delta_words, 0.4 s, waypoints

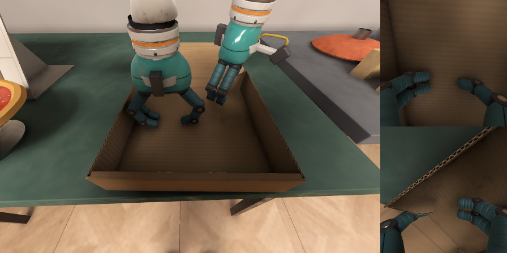R 83 197 276, -5 100 8, -54 4 -84, 44, tips 0 -31 130, 12 30 131, -12 30 131. L -43 215 193, 0 100 0, 100 0 -1, 45, tips 0 32 130, 12 -30 131, -12 -30 130. Base. Head 0 50. Camera 218, 0 76 64, 100 0 0

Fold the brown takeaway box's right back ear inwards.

R right 27 near 19 tipnear 2 ccw 15 tipright 2 open 1t500500499i500501500m500500500 L down 7 tipright 1 open 3t500500500i500500502m500496503 B500500500
